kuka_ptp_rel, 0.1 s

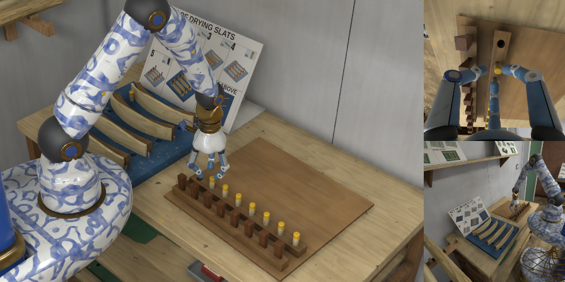R joints 18 33 5 121 -7 25 17, 440 -90 94, 2 0 -100, 91 -41 1, 32, tips 0 -24 146, 21 12 147, -21 12 147. Torso joints 560. Base. Camera -571 -1032 1240, 59 54 -60, 69 -73 2

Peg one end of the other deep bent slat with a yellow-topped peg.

PTP_REL {A1 0.00, A2 0.10, A3 -0.03, A4 -0.03, A5 -0.01, A6 -0.06, A7 -0.01}
GRIP(32.0)
